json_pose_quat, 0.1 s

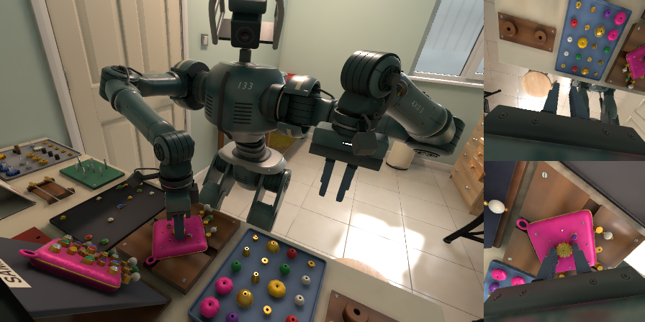R 444 93 44, 1 0 -100, -68 -73 0, 30. L 333 385 210, -1 -1 -100, 7 -100 1, 20. Base. Camera 740 411 451, -78 -43 -46, -51 86 7
{"right": {"position": [0.444, 0.093, 0.044], "rotation": [0.001, -0.931, 0.364, -0.004], "gripper": 0.030}, "left": {"position": [0.333, 0.385, 0.210], "rotation": [0.005, 0.999, 0.033, -0.003], "gripper": 0.020}, "base": [0.000, 0.000, 0.000]}

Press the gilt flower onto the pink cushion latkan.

{"right": {"position": [0.444, 0.093, 0.037], "gripper": 0.000}}
